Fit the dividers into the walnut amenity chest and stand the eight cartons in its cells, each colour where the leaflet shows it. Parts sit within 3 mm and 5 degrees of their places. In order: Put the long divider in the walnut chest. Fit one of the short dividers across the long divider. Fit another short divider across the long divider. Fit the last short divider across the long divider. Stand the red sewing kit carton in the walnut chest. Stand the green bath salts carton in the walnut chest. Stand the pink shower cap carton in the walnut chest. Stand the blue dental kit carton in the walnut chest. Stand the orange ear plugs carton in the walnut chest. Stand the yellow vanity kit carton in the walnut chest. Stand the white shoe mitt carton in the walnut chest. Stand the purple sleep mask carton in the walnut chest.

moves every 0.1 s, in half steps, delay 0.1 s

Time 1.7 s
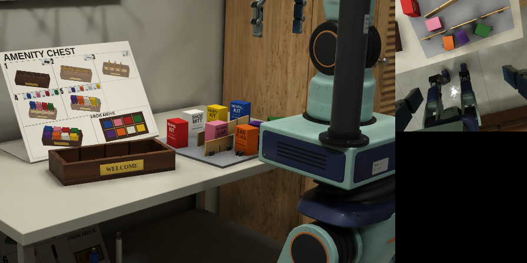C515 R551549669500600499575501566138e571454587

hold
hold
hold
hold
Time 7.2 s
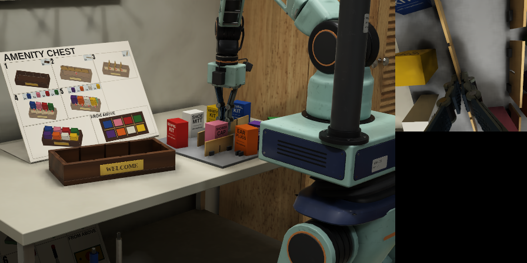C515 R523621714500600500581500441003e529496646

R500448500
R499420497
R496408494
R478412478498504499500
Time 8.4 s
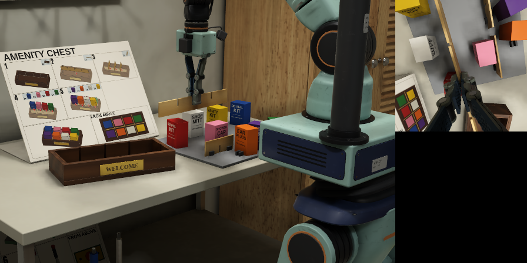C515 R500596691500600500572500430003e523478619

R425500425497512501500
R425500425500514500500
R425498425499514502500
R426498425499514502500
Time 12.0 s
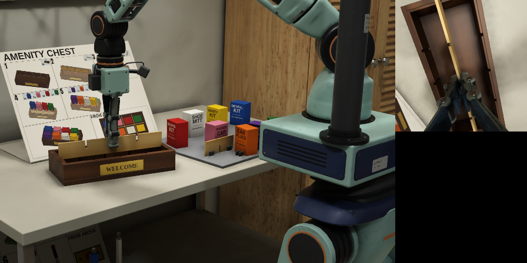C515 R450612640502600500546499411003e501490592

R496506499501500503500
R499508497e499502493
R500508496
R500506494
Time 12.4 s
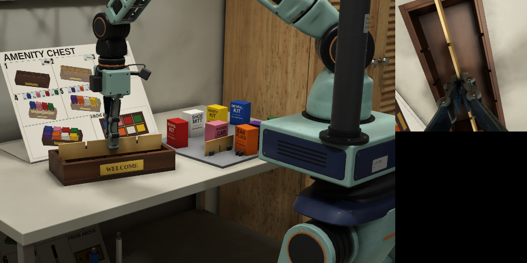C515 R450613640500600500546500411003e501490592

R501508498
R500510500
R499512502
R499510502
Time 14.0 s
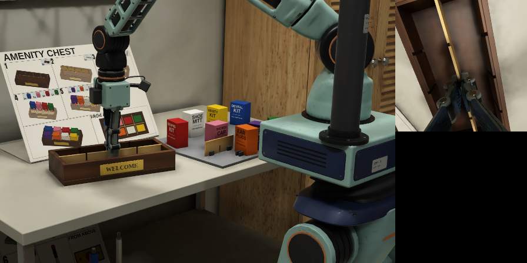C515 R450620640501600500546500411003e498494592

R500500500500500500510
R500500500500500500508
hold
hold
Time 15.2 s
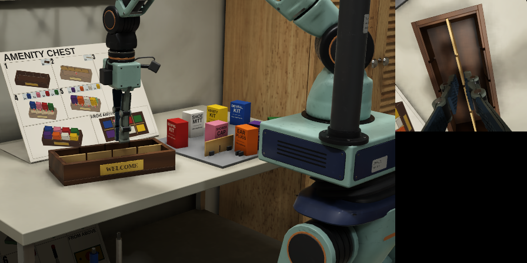C515 R458608643500600501549501413016e505485592

R597496547498486499500
R599496548500486500500
R598494546501486498500
R599494548501486498500
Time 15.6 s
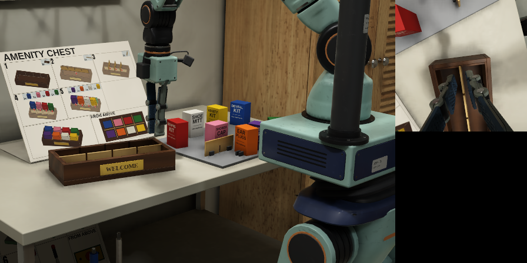C515 R479606654499600500558500418020e514477599

R599496548501486498500
R597496547501486498500
R594496544499486497500
R587496541499488497500
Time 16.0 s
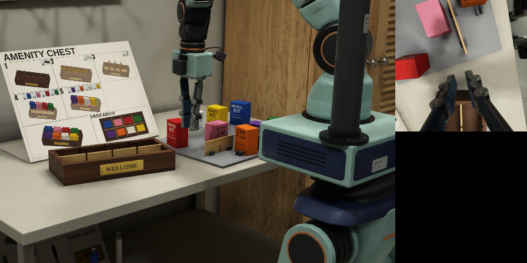C515 R500605664500600500566500425020e524472607

R568496534500492500500
R547498523500494500500
R525498512
hold
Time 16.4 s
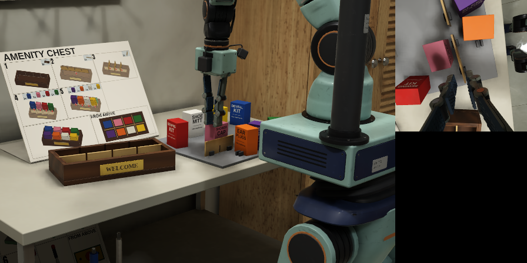C515 R513605670499600499571500429020e531470613

R500500500501500498500
hold
R500504500
R500518500
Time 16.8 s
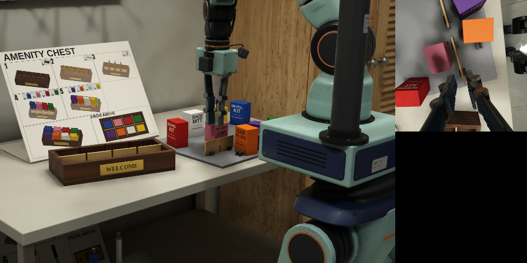C515 R514605670500600500571500429020e531470613

R500534500
R500542500
R501544498503500499500
R501542498
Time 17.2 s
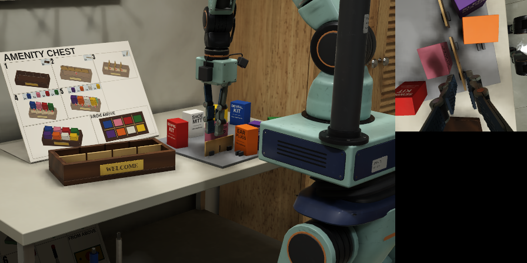C515 R514612670500600500571499429020e528473616

R498536499
R500530500
R500526500
R500516500
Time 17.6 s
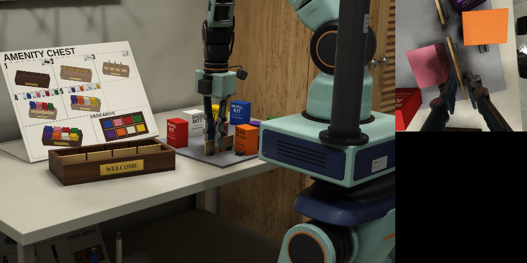C515 R514620670501600501571500429020e525477620

hold
hold
R501500498500500500480
hold
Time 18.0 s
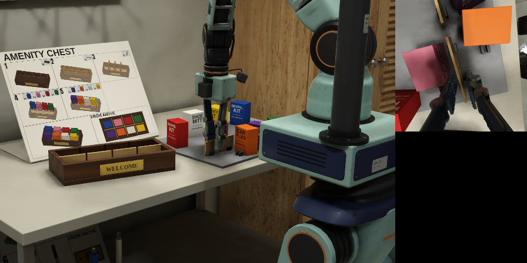C515 R514621670501600501571500429020e524478621

R500500500
hold
hold
hold
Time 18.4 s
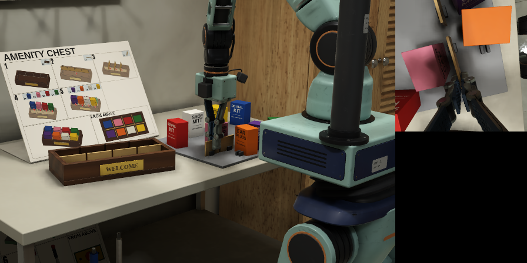C515 R514621670501600501571500429003e524478621

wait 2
R500476500
R500448500
R498418499
R494406493498496499500
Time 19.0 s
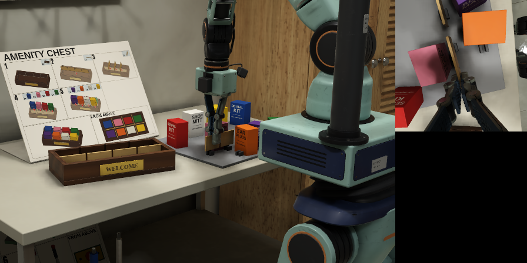C515 R514615670501600501571500429003e526475618

R475416475498486499500
R456438454498474499500
R439468441501468498500
R433492435501464498500
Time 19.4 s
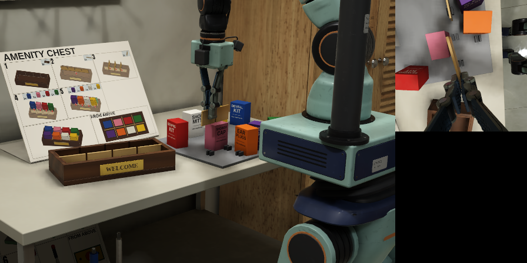C515 R509598665500600500578500437003e533466607

R432506434498462499500
R433506437497462501500
R432506438499464502500
R428506443499464502500e475508477
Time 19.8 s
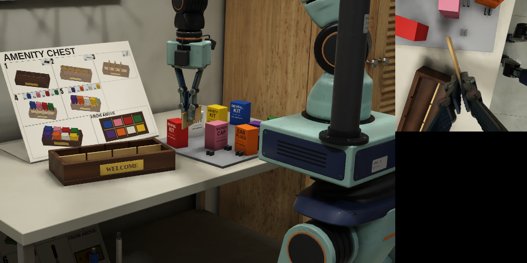C515 R494598651501600501592499461003e531466601

R424506448500462500500e469512481
R422506452500462500500e468516487
R421506460499464502500
R418506463499464502500
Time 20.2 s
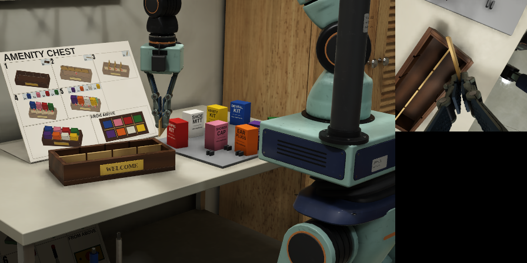C515 R480599641501600501599499485003e525468596

R413506470500462500500
R412506473500462500500
R411506475499464502500
R410506477499464502500
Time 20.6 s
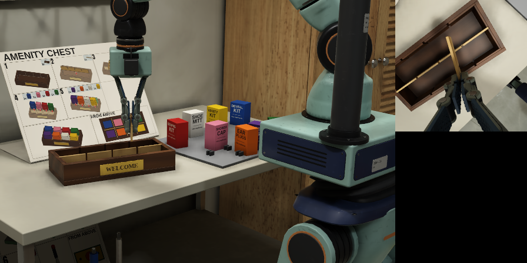C515 R460600633501600501599499517003e516474595

R413512480499464502500
R421520481499468502500
R447530487499480502500
R476534495501490503500
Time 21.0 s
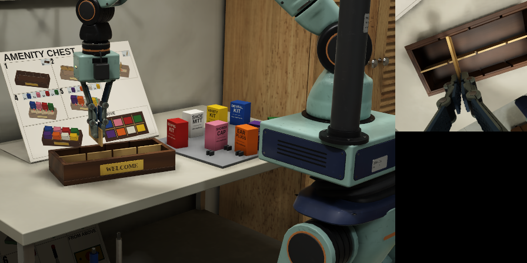C515 R441603628501600500591499542003e507484597

R494524500
hold
hold
hold
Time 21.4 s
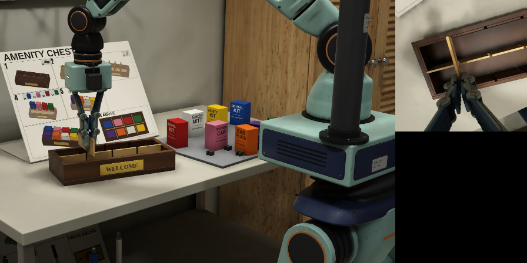C515 R438608627500600501589500546003e504487597

R500500500
R500504500
R499510502499500497500
R499510502
R499508502
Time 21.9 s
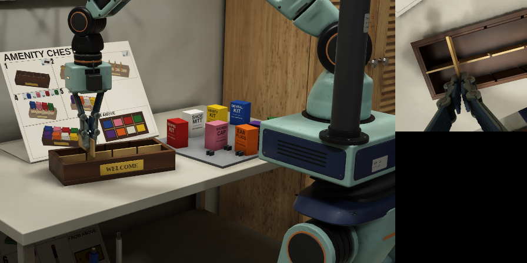C515 R438609627501600501589499546003e503488597

R499506502
R497506501
R497504501
R501502503
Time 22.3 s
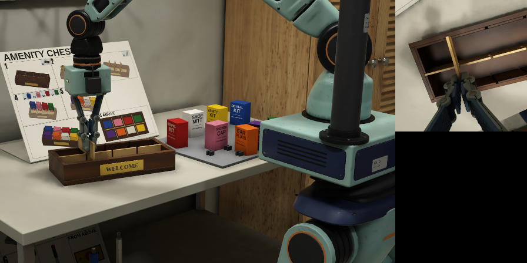C515 R438610628501600500589499546003e502489598

R504504501
R504504500
R503504497
R500502496
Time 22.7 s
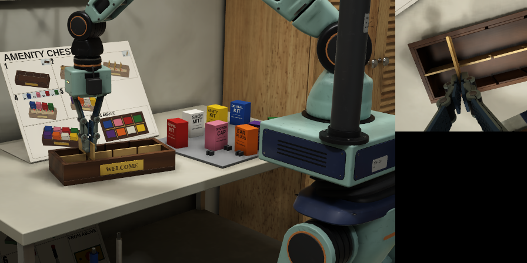C515 R438611628501600500589499546003e502489598

R499504497
R498508499
R500512500
R502512501
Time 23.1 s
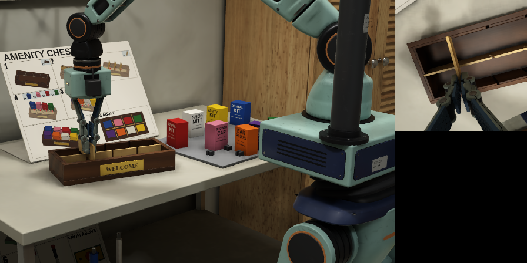C515 R438612627501600501589499546003e502490598

R500510500
R500510500
R500510500
R500510500
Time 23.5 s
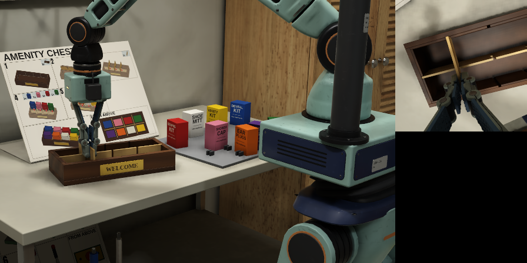C515 R438614627501600500589499546003e501491598

R500510500
R500512500
R500512500
R500510500
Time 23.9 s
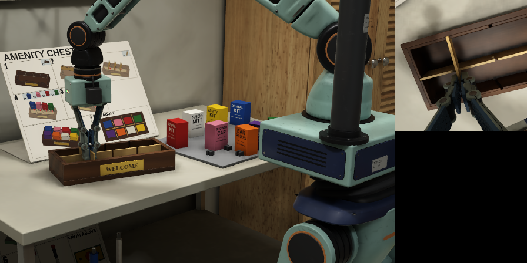C515 R438617627501600500589499546003e500492599

R500510500
R500510500
R500510500
R500510500
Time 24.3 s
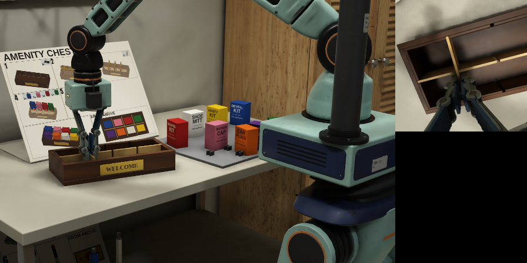C515 R438619627501600500589499546003e499494599

R500508500
hold
hold
R500500500500500500500
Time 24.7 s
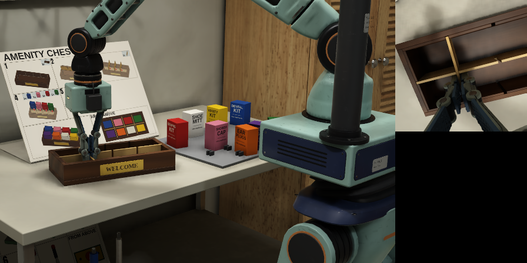C515 R438620627501600501589499546003e499494599

hold
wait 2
R500500500500500500510
R500500500500500500508
hold
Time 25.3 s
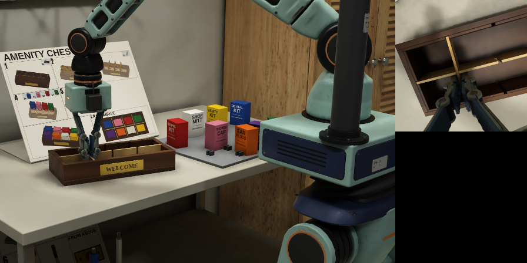C515 R438620627501600501589499546005e499494599

hold
hold
hold
hold
R500478500
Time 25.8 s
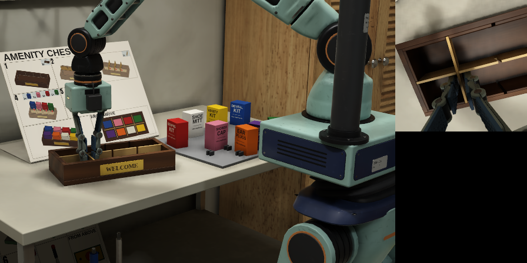C515 R438620627501600501589499546014e499494599

R502454501
R509426506500502500500
R519416512500506500506
R546434531500516500500
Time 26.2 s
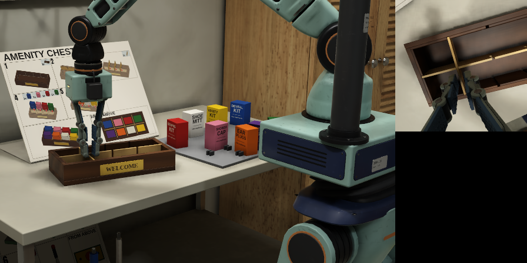C515 R439611628501600501589499545014e503489598

R572466550499524497500
R585486562499528497500
R586496560500528500500
R588498559500530500500
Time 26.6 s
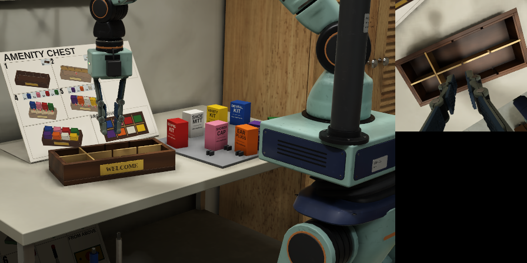C515 R452601637501600500595499531020e512479600

R590498562500530500500
R587498563501530498500
R586498560499530497500
R588498561498530499500
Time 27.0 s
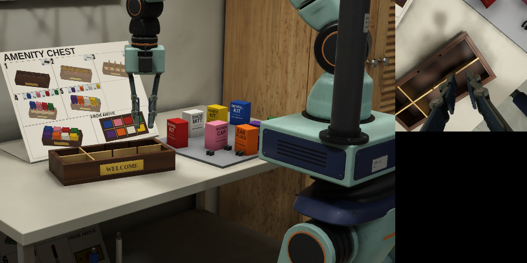C515 R471601650500600500600500509020e520474605

R590498560500530500500
R588496559501532498500
R586496560501530498500
R588498561500530500500
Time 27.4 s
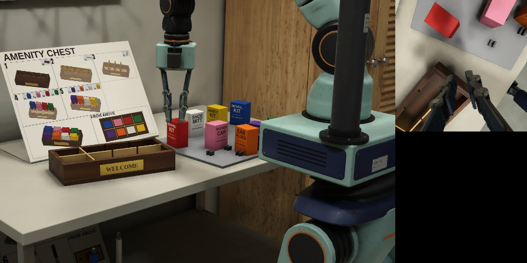C515 R490600663500600500599500485020e527471610

R590498562500530500500
R590498562501530498500
R588498561501530498500
R588498561500532500500
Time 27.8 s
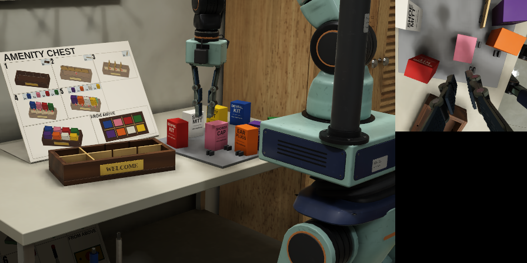C515 R509600677500600500593499463020e532470616

R588498561500530500500
R590498560500530500500
R587498558500528500500
R583504557501526498500
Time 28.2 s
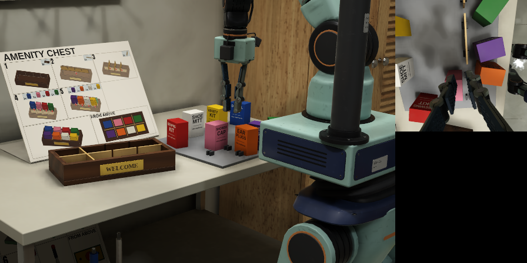C515 R528599690500600499582500443020e537472624

R574512551501524498500e508522540
R549526533503516499500e500522532
R522532515502508501500
R505524504
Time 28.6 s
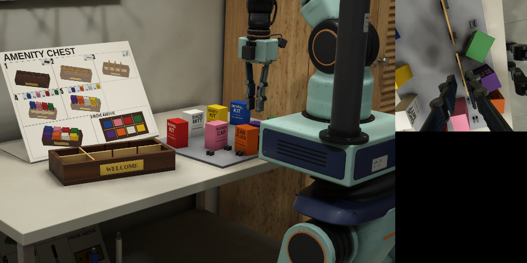C515 R544602700500600499571499430020e540476633

R500508500
hold
hold
R498518499501498498500
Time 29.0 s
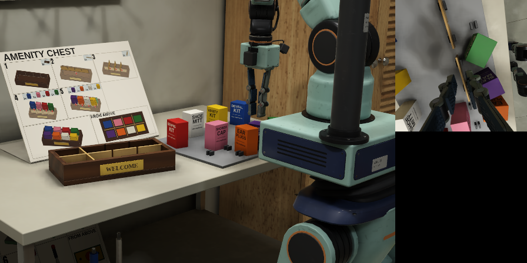C515 R544605701500600500570500429020e540477635

R497534501
R497542501
R499542502
R500540500
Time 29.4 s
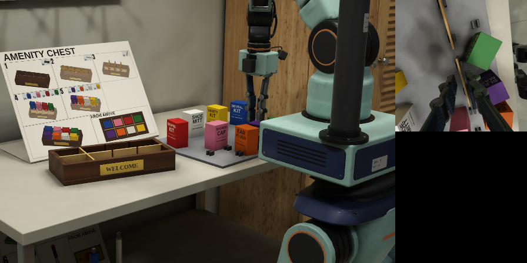C515 R544611701501600500571499430020e538480637

R500534500
R500530500
R500526500
R500516500
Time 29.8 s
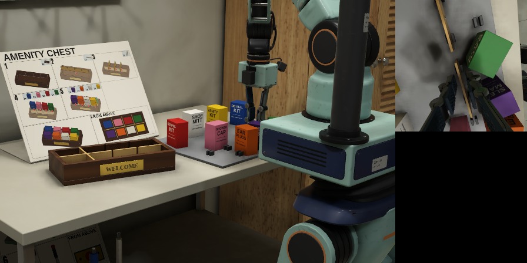C515 R544619701501600500571499430020e537485641

hold
hold
R501500498500500500480
hold
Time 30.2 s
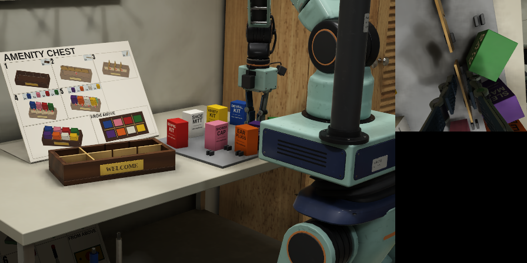C515 R544621701501600500571499430020e537486642

hold
hold
hold
hold
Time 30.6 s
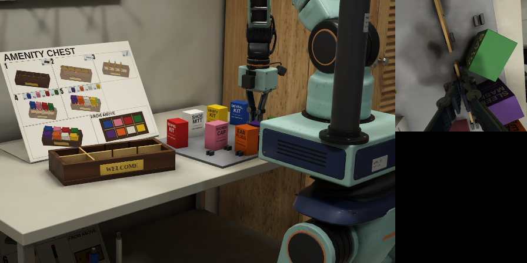C515 R544621701501600500571499430003e537486642

hold
hold
R499474502
R499446502
R497418497
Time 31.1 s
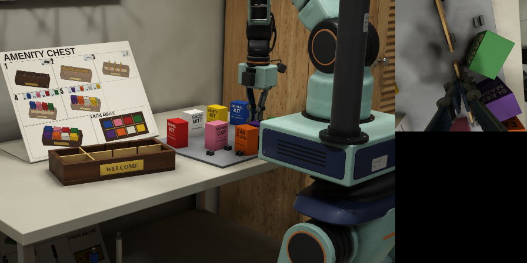C515 R544617701501600500571500430003e537485641

R492404493500496500500
R469412481500488500500
R441434465499478497500
R417466454499470497500
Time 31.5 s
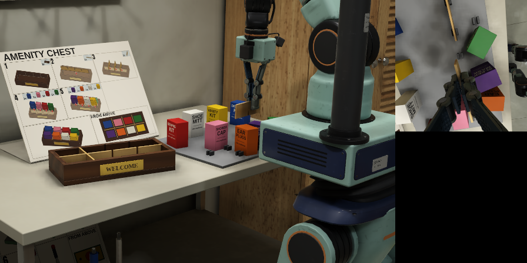C515 R539599698500600501575501434003e540474630

R405488447498466499500
R404498444498466499500
R406500445500466500500
R402500444499464502500
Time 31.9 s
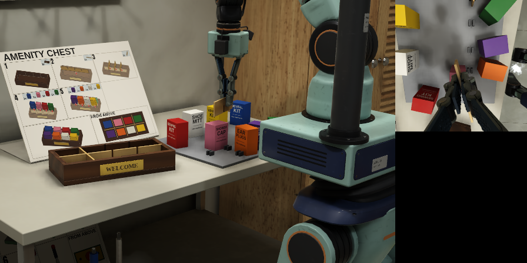C515 R520596686502600501589499455003e536470621

R402500444499462502500
R404500444499462502500
R404500444499464502500
R406498445500464500500
